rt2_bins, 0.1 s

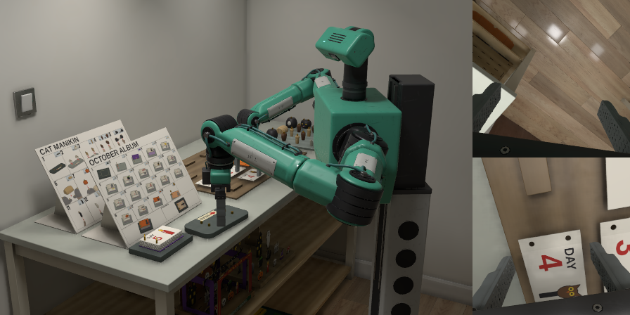R 353 -453 49, 1 1 -100, 85 -52 0, 85. L 457 406 252, 0 0 -100, 0 100 0, 110. Base. Camera 453 1839 876, -2 -95 -32, -100 2 0

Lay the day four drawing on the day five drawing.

0 128 127 124 128 128 128 58 128 128 128 128 128 128 0 128 128 128
